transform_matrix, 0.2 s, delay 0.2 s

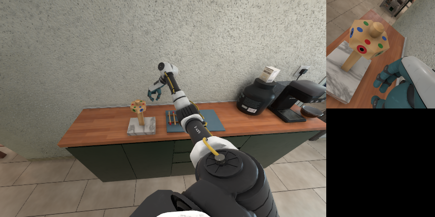R 548 -461 212, 2 0 -100, 64 77 1, 13, tips 15 34 123, 24 63 125, 6 60 125, -10 40 65, -21 39 59. Base. Head -44 40. Camera 54 -65 659, 55 -53 -65, -69 -72 0
matrix: -0.766 0.642 0.018 0.548 0.643 0.766 0.005 -0.461 -0.011 0.015 -1.000 0.212; gripper: 0.013; thumb: 0.015 0.034 0.123; index: 0.024 0.063 0.125; middle: 0.006 0.060 0.125; ring: -0.010 0.040 0.065; little: -0.021 0.039 0.059
base: 0.000 0.000 0.000
head: -0.768 0.700

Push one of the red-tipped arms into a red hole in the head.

matrix: -0.751 0.660 0.009 0.490 0.660 0.751 0.005 -0.503 -0.003 0.010 -1.000 0.131; gripper: 0.016; thumb: 0.015 0.031 0.124; index: 0.024 0.062 0.125; middle: 0.006 0.062 0.125; ring: -0.010 0.040 0.066; little: -0.021 0.039 0.060
